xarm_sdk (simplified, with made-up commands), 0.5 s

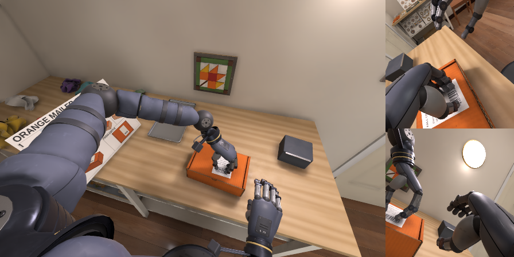R 372 -85 153, 80 4 -59, 59 -5 80, 59, tips 15 10 125, 21 84 125, 4 84 125, -12 84 122, -27 86 109. L 453 34 94, -14 0 -99, 1 100 0, 25, tips 15 -27 124, 21 -66 125, 4 -67 126, -13 -67 121, -27 -70 110. Base. Camera 124 29 659, 63 25 -73, 37 -93 0
right.set_servo_cartesian([372.3, -84.6, 153.5, 126.4, -3.5, 90.2])
right.set_gripper_position(526)
right.move_thumb(15.1, 9.5, 124.6)
right.move_index(21.2, 84.0, 125.4)
right.move_middle(4.1, 83.9, 125.2)
right.move_ring(-12.5, 84.4, 121.8)
right.move_little(-27.3, 86.3, 109.0)
left.set_servo_cartesian([452.7, 34.5, 93.9, 179.9, -8.1, 179.7])
left.set_gripper_position(220)
left.move_thumb(15.2, -26.9, 124.4)
left.move_index(20.8, -66.3, 125.2)
left.move_middle(4.2, -67.0, 125.7)
left.move_ring(-12.7, -67.2, 121.4)
left.move_little(-27.5, -69.5, 109.6)
base.move(0.0, 0.0, 0.0)

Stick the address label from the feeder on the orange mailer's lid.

right.set_servo_cartesian([398.5, -146.4, 161.6, 127.0, -3.9, 91.3])
right.set_gripper_position(530)
right.move_thumb(15.3, 8.8, 124.6)
right.move_index(21.1, 83.9, 125.4)
right.move_middle(4.2, 84.2, 125.2)
right.move_ring(-12.5, 84.6, 121.8)
right.move_little(-27.2, 86.4, 109.1)
left.set_servo_cartesian([451.2, 33.4, 77.8, 179.9, -8.2, 179.6])
left.set_gripper_position(221)
left.move_thumb(15.1, -27.0, 124.5)
left.move_index(20.7, -66.5, 125.2)
left.move_middle(4.2, -67.2, 125.0)
left.move_ring(-12.7, -67.5, 121.6)
left.move_little(-27.5, -69.4, 109.6)
